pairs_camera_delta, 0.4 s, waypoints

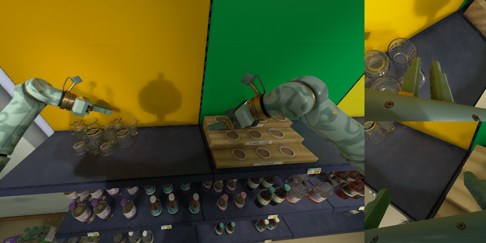R 138 -9 438, -53 21 82, 68 -46 57, 110. L -334 -46 548, 63 22 75, 67 33 -66, 15. Base. Camera 499, 0 -80 -60

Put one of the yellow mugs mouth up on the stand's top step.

R: position x=+0 y=+0 z=+0 | L: position x=-59 y=+37 z=+13 rotation rx=+3.4 ry=+0.7 rz=+4.9 grip=+63 | base forward=+0 left=+0 turn_left=+0.0
